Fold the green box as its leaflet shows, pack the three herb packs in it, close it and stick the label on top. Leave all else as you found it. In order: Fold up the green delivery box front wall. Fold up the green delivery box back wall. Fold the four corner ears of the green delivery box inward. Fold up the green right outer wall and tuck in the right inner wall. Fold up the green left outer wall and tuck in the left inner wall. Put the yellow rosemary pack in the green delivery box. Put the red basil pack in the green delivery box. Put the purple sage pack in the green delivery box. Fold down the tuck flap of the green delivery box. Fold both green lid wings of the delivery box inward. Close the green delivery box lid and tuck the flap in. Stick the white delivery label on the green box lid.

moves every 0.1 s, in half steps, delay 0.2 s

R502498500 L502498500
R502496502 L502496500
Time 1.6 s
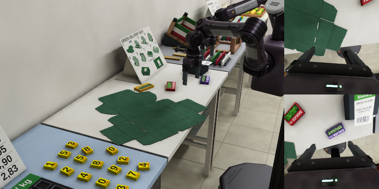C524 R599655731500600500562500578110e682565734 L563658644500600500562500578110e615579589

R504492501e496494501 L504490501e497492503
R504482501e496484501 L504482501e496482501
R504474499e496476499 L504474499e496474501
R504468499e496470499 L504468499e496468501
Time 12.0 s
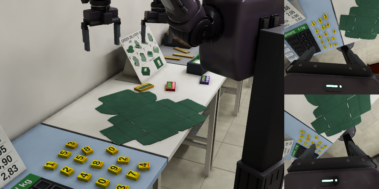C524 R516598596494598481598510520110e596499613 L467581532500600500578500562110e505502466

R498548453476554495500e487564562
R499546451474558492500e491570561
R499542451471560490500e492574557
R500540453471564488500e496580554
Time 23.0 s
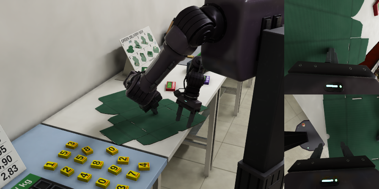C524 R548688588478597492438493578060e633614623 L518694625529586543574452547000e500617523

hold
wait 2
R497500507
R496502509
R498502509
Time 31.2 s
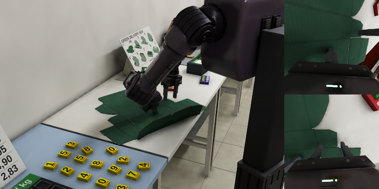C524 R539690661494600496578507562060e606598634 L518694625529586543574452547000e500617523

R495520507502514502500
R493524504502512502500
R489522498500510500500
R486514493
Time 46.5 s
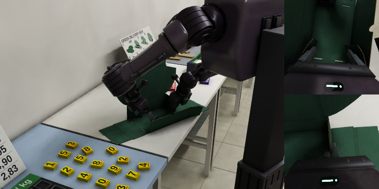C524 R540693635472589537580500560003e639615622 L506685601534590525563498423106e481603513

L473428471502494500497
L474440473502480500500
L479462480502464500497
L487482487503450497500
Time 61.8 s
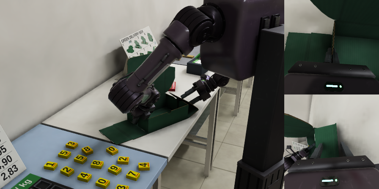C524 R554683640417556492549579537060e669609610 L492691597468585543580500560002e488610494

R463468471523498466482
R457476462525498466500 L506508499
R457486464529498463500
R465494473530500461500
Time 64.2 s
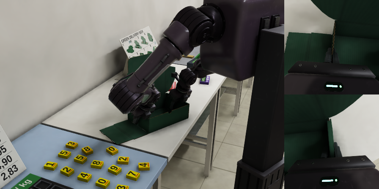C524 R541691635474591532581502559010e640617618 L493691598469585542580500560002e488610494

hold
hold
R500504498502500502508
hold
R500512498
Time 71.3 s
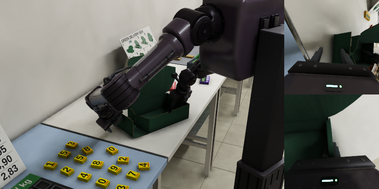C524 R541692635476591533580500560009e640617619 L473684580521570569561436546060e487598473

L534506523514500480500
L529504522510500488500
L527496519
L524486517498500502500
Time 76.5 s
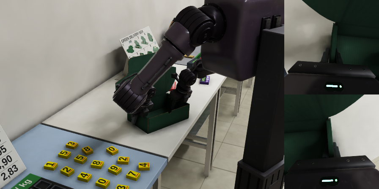C524 R542692635476592533580500559009e640617619 L493693599477592532580500560017e490613500

R482498522503500503500 L486494521505498503500
R475500536502498502500 L478494531502496502500
R471500543 L473496537
R470500541502498502500 L475498536500498500500
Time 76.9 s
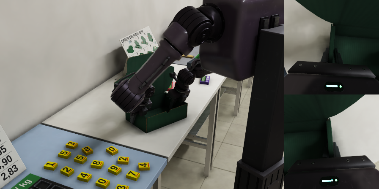C524 R538691639474591533580500561009e636617620 L490691602475591534579499561017e490613503

R480500529500498502500 L483498524
R489500515 L492498510500498502500
R497498505502500502500
R500498500
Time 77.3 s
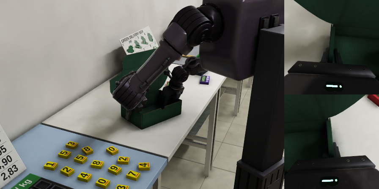C524 R532692647474591532578500562009e631617620 L485691609475591533578499562017e491613507

hold
L502500500
hold
hold
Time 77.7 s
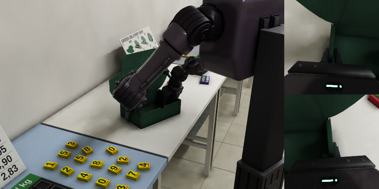C524 R532691647474591532578500562009e631617621 L485691609474591533578500563017e491613507

R502498498 L500498500
R503496495
hold
hold
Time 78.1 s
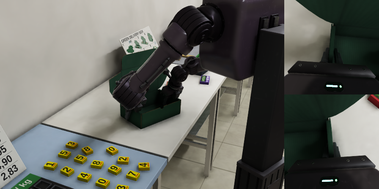C524 R532691647474591533579500562009e631617621 L484691609474591533578500563017e491613508

L502500498
B502496505
B508488518
B515478534
B522469548
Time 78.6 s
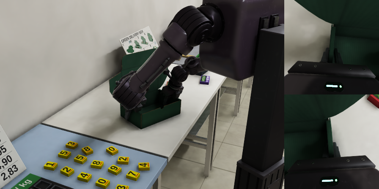C524 R531691647474591533578500563009e630617624 L484691608473591533577500563017e492613508

B527461558
B531456565
B532455568
B532457567
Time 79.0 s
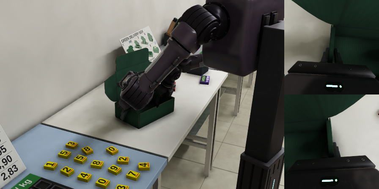C524 R518691653469591528567500575009e617617648 L477691608468591528566500575017e502613510

B529460563
B525465554
B519472542
B513482528
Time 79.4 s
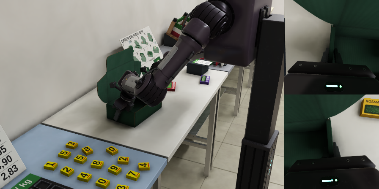C524 R499691658464591521550500586009e599617672 L469691606463591521550500587017e512613514

B505492513
hold
hold
hold
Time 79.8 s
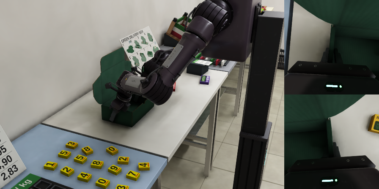C524 R492692659463591518544500590009e593617678 L466691605462591518544500590017e515613515

hold
hold
hold
hold
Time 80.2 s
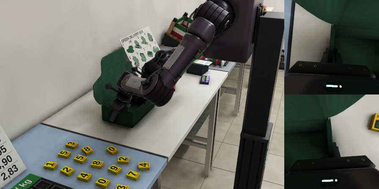C524 R493691658462591519544500590009e593617677 L466691604462591519544500590017e515613515

hold
hold
R502498500500500500517 L509480496
L519458492500500500527
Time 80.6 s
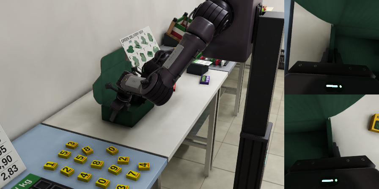C524 R493691658462591519544500590009e593617677 L466691604462591519544500590017e515613515

L530430485
R503494497 L538410479
R511480495 L531408464e518504480
R519460492500500500540 L515422446e513498475
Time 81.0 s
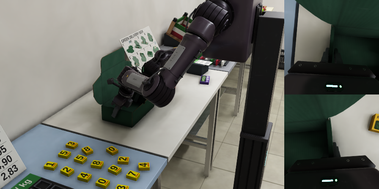C524 R493691658462591518544500590019e593617677 L470680602462591519544500590017e518614510

R530432485500500500540 L489448421
R541410483500498500540 L468470403
R546412494500490500530 L460482400500502500500
R546430512500480500500 L465488414
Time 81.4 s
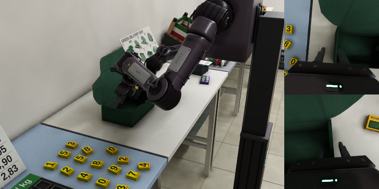C524 R498680656462591518544501590061e600618676 L471665588462590519544500590044e521610499

R546462541502464498500 L478492446
R543490566502452498500 L489494476
R535506584500444498500 L497498495
R527510594498442500500
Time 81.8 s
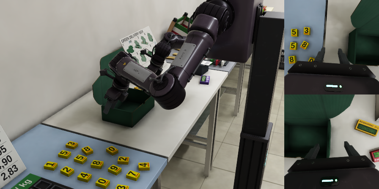C524 R507667661459591511524499597084e610616681 L464663572462590520545499589044e522603489

R516512599500442500500
R508514603500442500500
R498518603500442500500
R491524600500442500500
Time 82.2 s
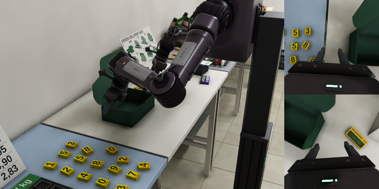C524 R512670682460591492480500598084e615605692 L464663572462590519545500589044e522602489

R485528589500448500500
R482528576500454500500e403466513
R486520556502466500500e412464509
R492510539504480499500e437474502
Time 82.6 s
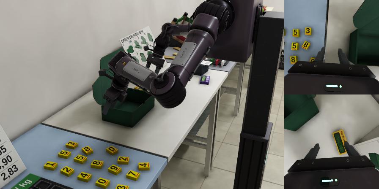C524 R509676703466591475442501581084e599599696 L463663572462590519545500589044e522602489

R502506516502490500500
R503500505
hold
hold
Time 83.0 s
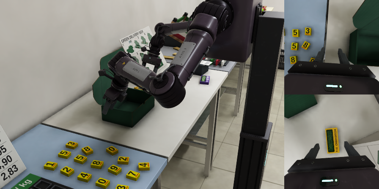C524 R507678711470591471431500572084e591595697 L463663572462590519545500589044e522602488

R496516493500500500497
R489532488500498500496
R484542483
R482548483
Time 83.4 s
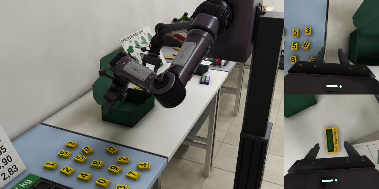C524 R507681710471591471430500572084e588596695 L464663572462590519545500589044e522602489

R486546483502500500500
R491538486502500500497
R496522491
R499508494500500500497
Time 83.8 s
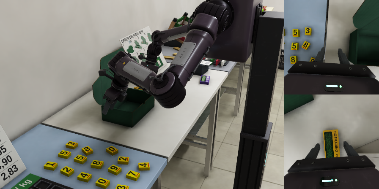C524 R502692707471591471430500571077e579598690 L463663572462590519545500589044e522602488

R502502498
R502500498500500502497
hold
R503500497500500500497
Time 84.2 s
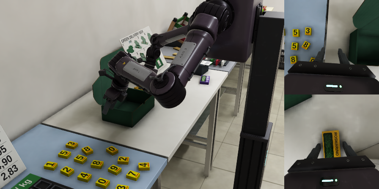C524 R502694706471591471430500571071e577598689 L464663572462590519545500589044e522602489

hold
R503500497500500500497
hold
R503500497500500500497
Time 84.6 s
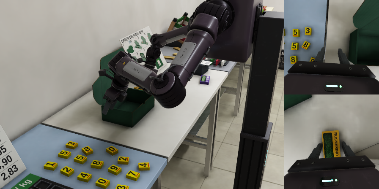C524 R502694707471591471430500571065e577598689 L464663572462590519545500589044e522602489

L502498500
R503500497500500500497
hold
R503500497500500500497
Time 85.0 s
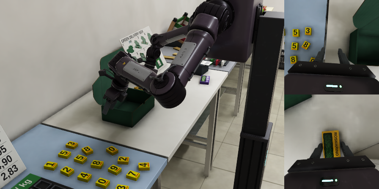C524 R502694707471591471430500571059e577598689 L464663572462590519545500589044e522602489

hold
R503500495500500500497
hold
hold
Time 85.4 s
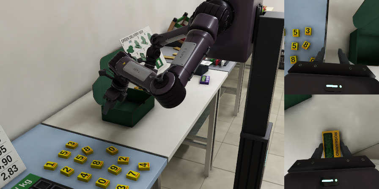C524 R502694707471591471430500571054e577598689 L464663572462590519545500589044e522602489

R503500497500500500497
hold
hold
R503482495500502500500
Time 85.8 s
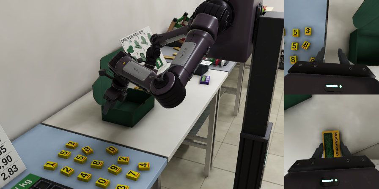C524 R502694707471591471430500571053e577598689 L464663572462590519545500589044e522602489

R503458495
R504424499500502500500
R505402497500504500500
R514404489500510500500
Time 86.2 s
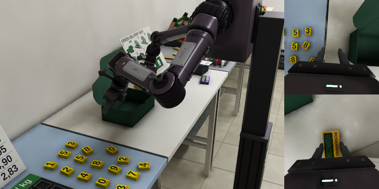C524 R501685706471591472431500572053e584597693 L463663572462591519545500589044e522602488

R522422477498516500500
R535462453498530500500
R546496430500542500500
R543504409500550500500
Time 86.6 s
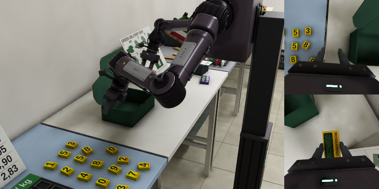C524 R506669701467591477442500581053e600597698 L464663572462590519545500589044e522602488

R526498396498554500500
R508492388498554500500
R491488385500552500500
R473490389500546500500
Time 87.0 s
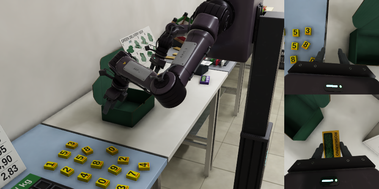C524 R512669679460591491478500598053e614603694 L464663572462590519545500589044e522602489

R460494394500542500500
R451498398500538500500
R445502400500536500500
R443502400500534500500
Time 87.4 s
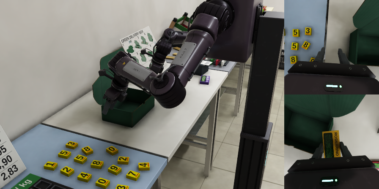C524 R503668656460591505512500599053e602615682 L463663572462590519545500589044e522602489

R445502401500534500500
R452500410500532502500
R459500425500526502500
R476500454500516500500
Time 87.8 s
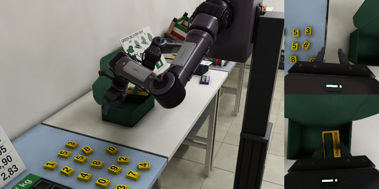C524 R490669634462591515537500593053e586621664 L463663572462590519545500589044e522602489

R491500479500508500500
R499498496
hold
hold
